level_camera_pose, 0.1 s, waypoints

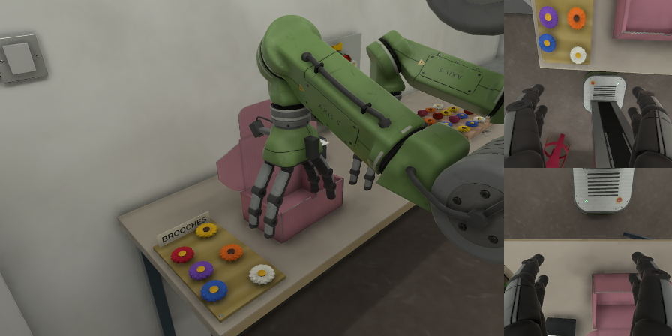R 259 394 727, 0 100 0, -76 0 -65, 126, tips 18 -74 147, 18 74 147, -18 74 147, -18 -74 147. L 44 335 513, 0 100 0, 76 0 65, 126, tips 18 74 147, 18 -74 147, -18 -74 147, -18 74 147. Base. Camera 516, -4 45 89, 100 8 0
R565598432500600500424500435126t500500500i500500500m500500500r500500500 L511584378500600500576500565126t500500500i500500500m500500500r500500500 B500500500

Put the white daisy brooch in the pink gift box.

hold
